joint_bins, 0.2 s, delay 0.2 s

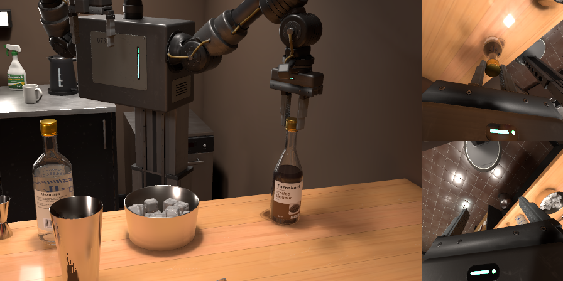R joints 149 -3 -91 100 -67 57 -155, 315 58 385, -1 1 -100, 0 100 1, 110. L joints 0 133 -21 99 -63 39 -93, 326 645 251, 0 0 -100, -24 -97 1, 30. Torso joints 901. Camera 1399 985 582, -84 -43 -32, -46 89 3

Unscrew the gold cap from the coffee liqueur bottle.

112 126 128 125 136 118 133 255 129 133 129 130 129 133 115 0 128
